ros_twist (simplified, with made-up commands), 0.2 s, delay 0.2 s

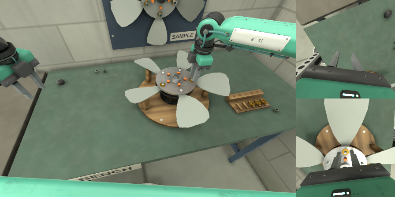R 604 -175 137, 0 0 -100, -99 -14 0, 29. L 424 395 205, 0 0 -100, 97 -25 0, 40. Base. Head 3 50. Camera 133 6 533, 64 3 -77, 5 -100 0

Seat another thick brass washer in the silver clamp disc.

right_twist: {linear: {x: -0.030, y: -0.225, z: 0.007}, angular: {x: 0.00, y: 0.00, z: 0.00}}
right_gripper: {position: 0.032}
left_twist: {linear: {x: -0.001, y: -0.005, z: 0.002}, angular: {x: 0.00, y: 0.00, z: 0.00}}
left_gripper: {position: 0.040}
cmd_vel: {linear: {x: 0.000, y: 0.000}, angular: {z: 0.00}}
head: {pan: 0.00, tilt: 0.00}
